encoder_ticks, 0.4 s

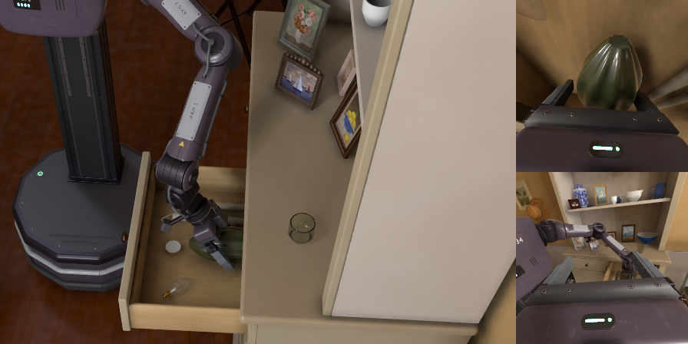R joints 70 43 -47 92 -60 57 -122, 476 -25 1238, -32 95 -7, 95 32 -2, 110. L joints 77 46 -114 68 -61 -32 -149, 545 479 764, 17 56 -81, -98 0 -21, 106. Torso joints 726. Camera 1595 482 2270, -65 3 -76, -2 100 6
2844,2540,1515,3092,1364,2697,658,110,2927,2572,746,2827,1353,1680,347,106,726

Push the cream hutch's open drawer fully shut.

2843,2541,1516,3094,1365,2697,659,110,2982,2615,768,2930,1260,1658,399,66,726
